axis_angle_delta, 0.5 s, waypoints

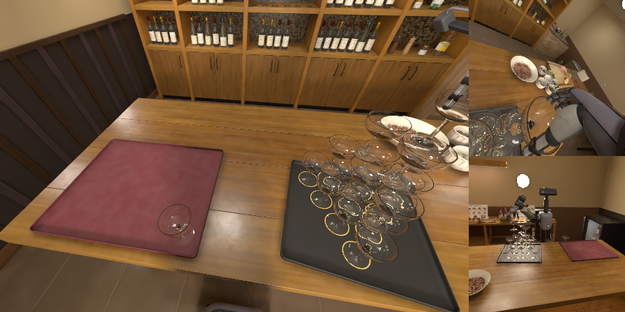R 521 -404 1314, 0 0 -100, 48 -88 0, 81, tips 8 -9 103, 18 86 103, 3 89 102, -11 86 102. Base. Camera 131 7 1500, 68 9 -72, 13 -99 0

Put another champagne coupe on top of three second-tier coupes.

position: -0.1 0.0 -0.7; rotation: 0.00 0.09 -1.00 0.7; gripper: 6.8; thumb: 0.0 1.3 0.3; index: -0.1 -0.5 0.1; middle: 0.0 -0.4 0.1; ring: 0.1 -0.4 0.1
base: 0.0 0.0 -0.1
